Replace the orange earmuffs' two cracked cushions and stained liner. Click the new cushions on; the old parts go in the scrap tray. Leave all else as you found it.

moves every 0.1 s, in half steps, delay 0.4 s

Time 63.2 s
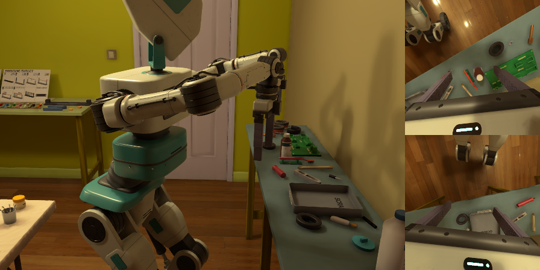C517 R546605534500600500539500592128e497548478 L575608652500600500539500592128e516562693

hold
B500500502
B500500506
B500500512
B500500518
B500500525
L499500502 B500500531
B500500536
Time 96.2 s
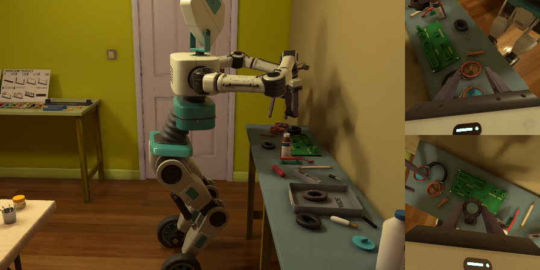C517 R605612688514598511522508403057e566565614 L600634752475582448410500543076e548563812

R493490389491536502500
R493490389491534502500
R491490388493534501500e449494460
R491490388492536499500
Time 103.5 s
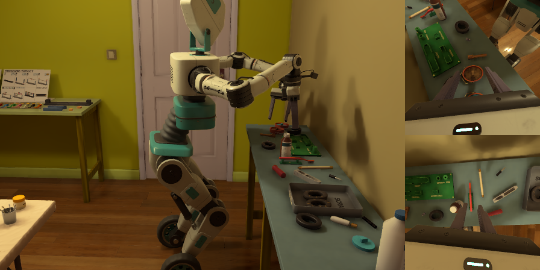C517 R595611634515599504479507403032e532568583 L600636748475582448410500543076e549564811

R501492598508466491500e544498528
R503492597508464491500e546500534
R503494597508464491500e544504538
R501492598508466488500e544500541
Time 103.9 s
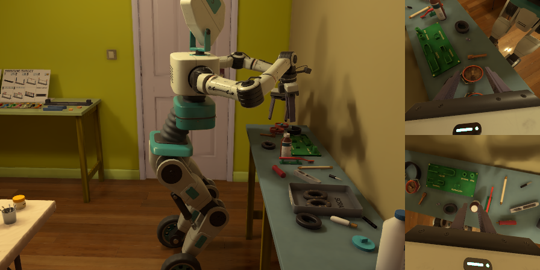C517 R595610656516598514507513401032e542569589 L600635748475582448410500543076e549564811

R501492598508466488500
R501492598507466486500
R501492598507468486500
R501492598508468485500
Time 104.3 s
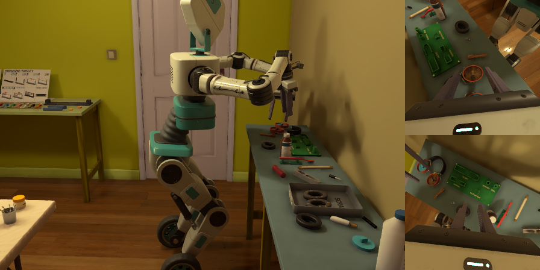C517 R595608677518595523534516407032e552568597 L600636748475582448410500543076e549564811

R503492597507468483500
R503494597505468482500
R501500598505468482500
R500518596505468482500
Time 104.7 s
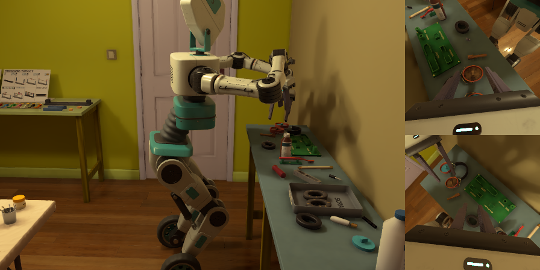C517 R596606696520593532555516418032e562569609 L600635748475582448410500543076e549564811

R501540592505470482500
R501564577505476485500e512532538
R501584561505482488500
R500598540503486492500
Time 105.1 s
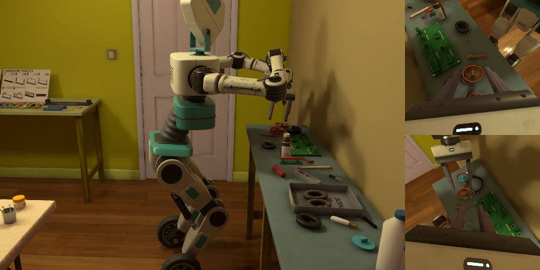C517 R596605720523588541577510437032e570570622 L600635748475582448410500543076e549564811

R500602521503492495500
R501586510
R500560503501500499500
R500532500
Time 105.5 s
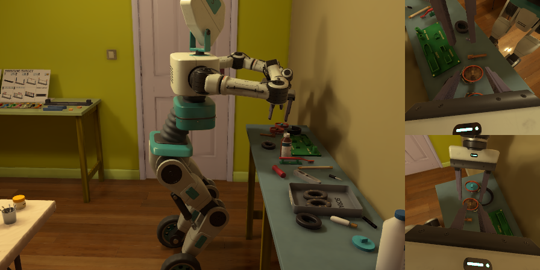C517 R596618738524584548588502453032e573577632 L600636748475582448410500543076e549564811

hold
hold
hold
R505512506 L499520493500502500496
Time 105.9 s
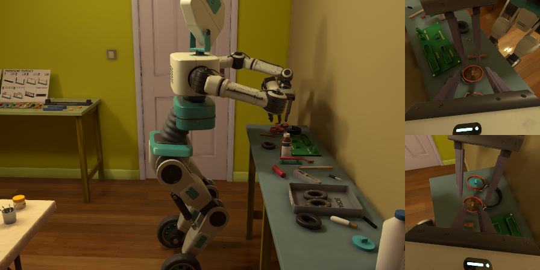C517 R596636741524583551590500457032e572587633 L600635748475582448410500543076e549564811

R509526513 L497540484499502499500
R510532518 L493546480
R509528516 L493538483
R508526515 L495530488
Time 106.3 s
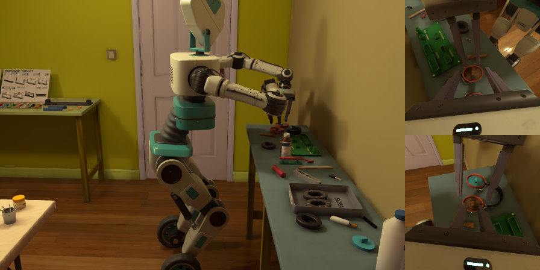C517 R596638741524583551590500456032e571588632 L600635748475582448410500543076e549564811

R506524513 L499522496
R505514509 L499516501
hold
hold
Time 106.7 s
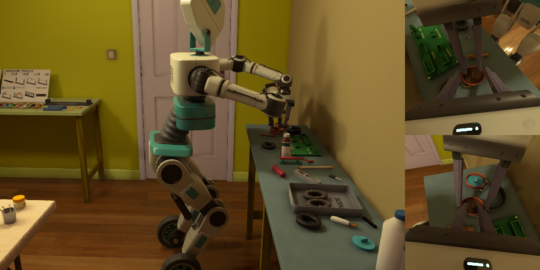C517 R598644744524583550590500456032e571591636 L598644744475582448410501544072e549569810

hold
R500500500499500501474
hold
hold
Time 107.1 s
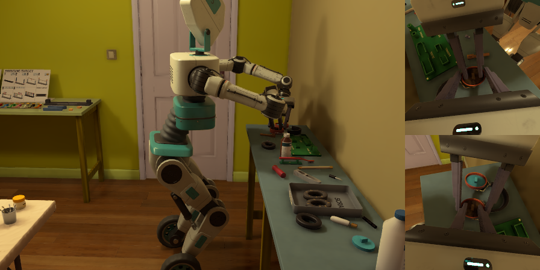C517 R599647746524583551590500456032e571592638 L598645744475581448410500544072e550570809

hold
hold
hold
R500494500
R501484501
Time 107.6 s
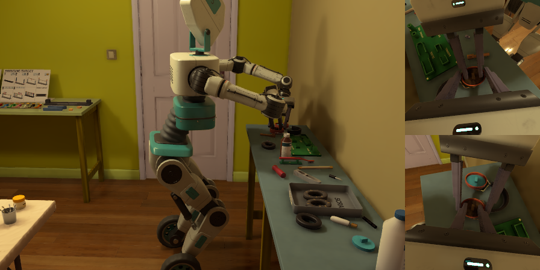C517 R599647746524583550590500456032e572592638 L598645744475581448410500544072e550570809

R501474501
R500472500
R503478500501500499500
R501488499
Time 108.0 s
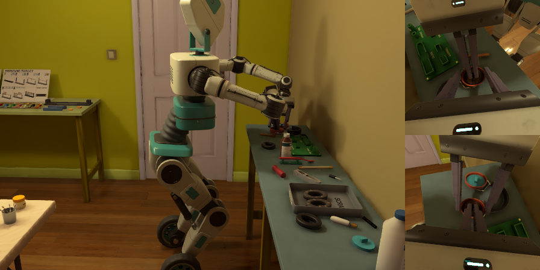C517 R599646746524583550590500456007e572592638 L598645744475581448410500544072e550570809

hold
hold
hold
L504498510
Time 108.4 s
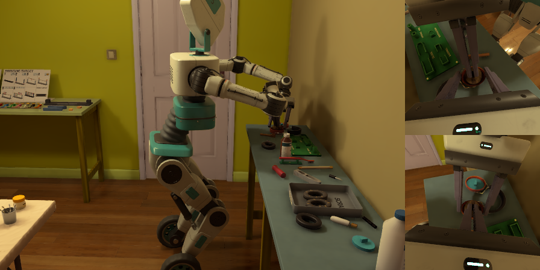C517 R599641746524583550590500456006e572590638 L598645744475581448410500544072e550570809

Re500498500 L509476522e497480505
L518444532
R500496500 L516424539
R500476500 L507428544
R502450496499502501500 L491438548
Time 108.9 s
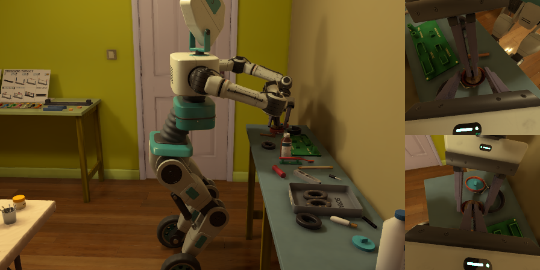C517 R599641746525583550590500456006e572589638 L598645744475581448410500544072e550570809

R503426479497506503500 L470454551
R504416459497512505500 L453472550e456470555
R504424435495518510500 L450500531e462484547
R507440414494524511500 L456524507
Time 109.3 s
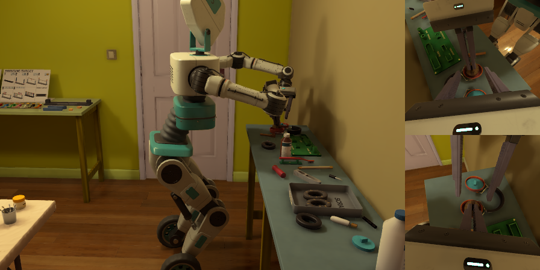C517 R599639746524583550590500456006e573588638 L601631753475582448410501544072e548563812

R509458401492528512500 L469538490
R509474393493530514500e477472435 L483534483
R510484390492532512500 L491520487
R510488390492534512500
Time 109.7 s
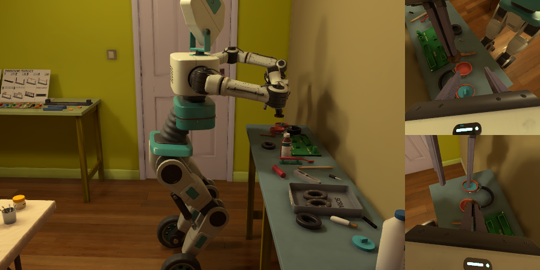C517 R600622737525585546586502449006e573579633 L593625762476582448410501544072e540558823

R509490393491534511500
R510492390491532511500
R508490391491532508500
R510488390493534507500
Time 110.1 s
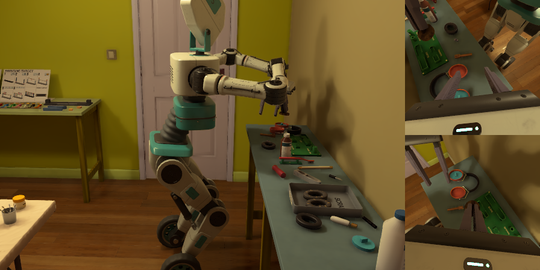C517 R602615714527589536572507431006e568573619 L588632760475582448410501544072e538560825

R508488391493534507500
R509490393491534505500
R509490393493534504500
R510488390493534501500
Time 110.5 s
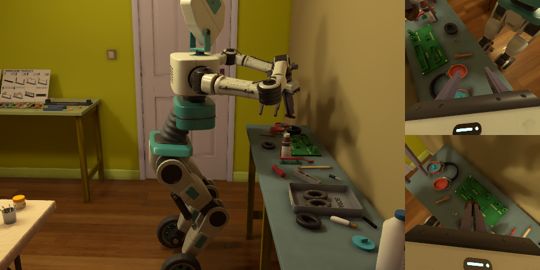C517 R604612690528593524552507415006e561571606 L588632760475582448410501544072e538560825

R510488390493534501500e455488465
R509488393493534501500e457488469
R508488391492534499500e459492472
R510488390492534499500e463498477
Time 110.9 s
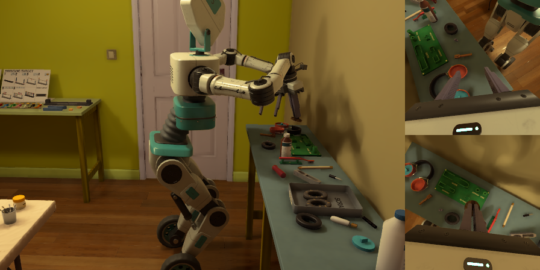C517 R606610667529595512528504404006e551569596 L588632760475582448410501544072e538560825

R510486390493534498500e460496476
R508488391493534495500
R508488391492534494500 L500502500
R509488393493534495500
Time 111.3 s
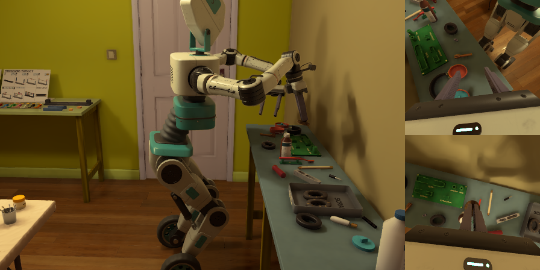C517 R607607643530595500502499400006e541567589 L588632760475582448410501544072e538560825

R511486392495534494500
R510486390493534493500
R508486391494534490500
R509486393492532488500
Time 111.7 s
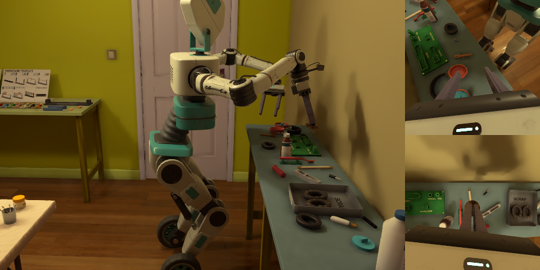C517 R609604619531594487476495403006e533567584 L588632760475582448410501544072e538560825

R511488392492532488500
R508494391494532487500
R508510394494532487500
R509530399494530487500
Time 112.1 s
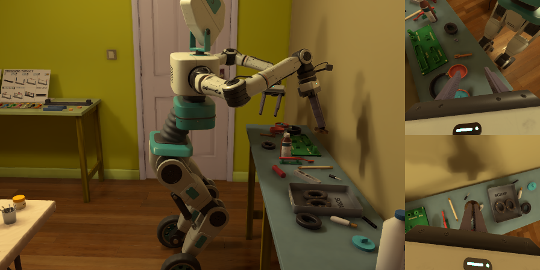C517 R611602598531592477455493411006e527567581 L588632760475582448410501544072e538560825

R509558414494524487500
R506578431495520488500
R503592449496514493500
R504600465498510494500
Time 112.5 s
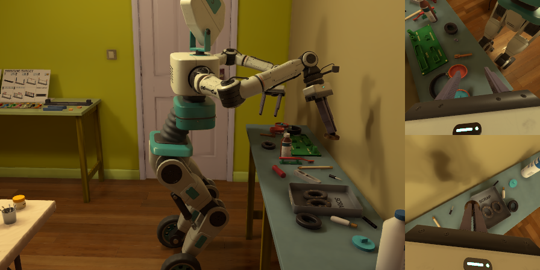C517 R613601571532588464431495427006e523567580 L588632760475582448410501544072e538560825

R503606476499506496500
R501606486499504496500
R500596494
R500582497
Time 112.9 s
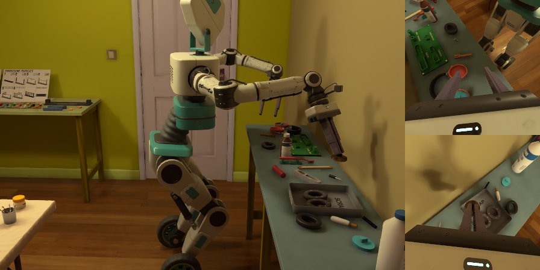C517 R615616555532584456421498439006e519568579 L588632760475582448410501544072e538560825

R500560500
R500536500
R500516500
hold
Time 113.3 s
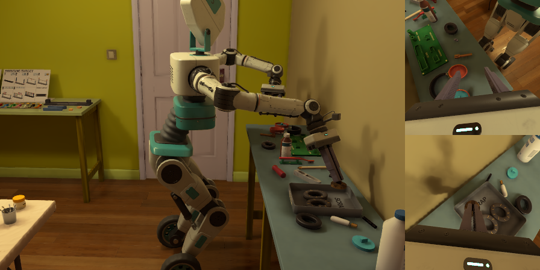C517 R615637551532583454418500442006e519570579 L588632760475582448410501544072e538560825

hold
R499502501501500501518
hold
hold
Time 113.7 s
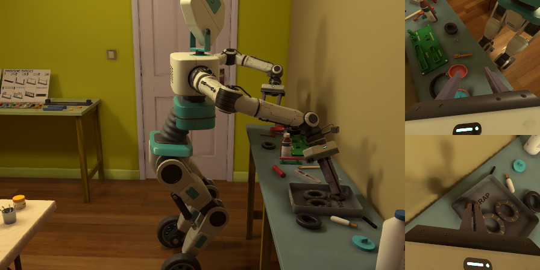C517 R615648551533583454418500442006e521572579 L588632760475582448410501544072e538560825

hold
hold
hold
R500488500
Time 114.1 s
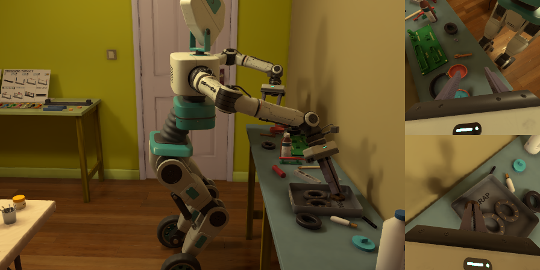C517 R615648551533583455418500442006e521572579 L588632760475582448410501544072e538560825

R500468500
R487450503500502500500
R463442509500506500500
R438442515503510500500
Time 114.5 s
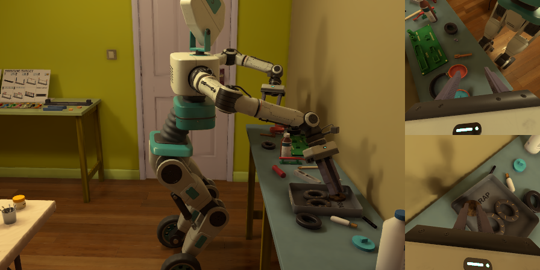C517 R615648551532583455418500442024e521572579 L588632760475582448410501544072e538560825

R419444521504512502500e434482489 Le501500501
R412444524504514502500
R409448524504514502500
R406452524504516502500
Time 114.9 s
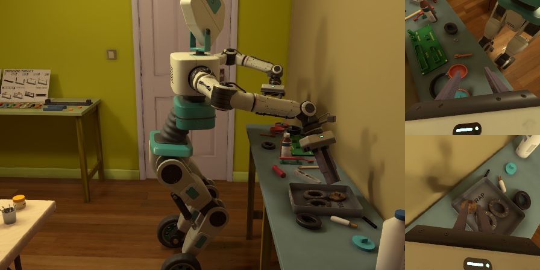C517 R609637552531583454417500445024e516569578 L588632760475582448410501544072e538560825

R406452524504516502500
R406450524505514503500
R405452525504514504500
R405452525503516503500
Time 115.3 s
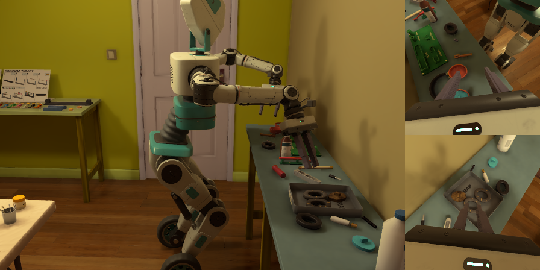C517 R590625557526584453412501453024e501565576 L588632760475582448410501544072e538560825

R405452525504516502500e440504516
R406452524504516502500
R408452526503516503500e439488522
R418458522503514503500e443470526
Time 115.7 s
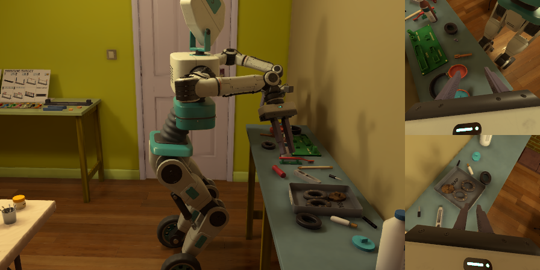C517 R570614563520586453407501463024e485563578 L588632760475582448410501544072e538560825

R438468517503510503500e450466525
R463480509501506501500e469474519
R484492503e487488509
Re497494503
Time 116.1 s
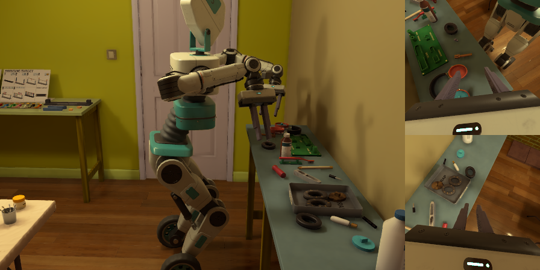C517 R552605568515586452404502472024e470562582 L588632760475582448410501544072e538560825

hold
hold
B500500502
B500500507
